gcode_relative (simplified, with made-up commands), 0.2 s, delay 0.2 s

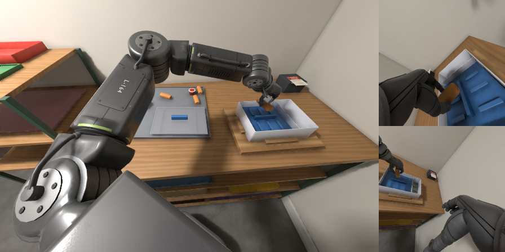R 399 -317 389, 0 0 -100, 100 0 0, 81, tips 13 -10 103, 18 89 104, 3 90 105, -11 90 102, -24 88 86. L 634 4 148, 24 -2 -97, -76 62 -19, 13, tips 13 -22 104, 12 -58 105, 5 -38 53, -8 -36 47, -18 -35 43. Base. Head 33 48. Camera 119 42 473, 56 36 -75, 54 -84 0

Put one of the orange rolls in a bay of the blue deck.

T2 G91 G1 X2.6 Y-34.9 Z-8.1 A-0.4 B-0.5 C-4.1 S0.0
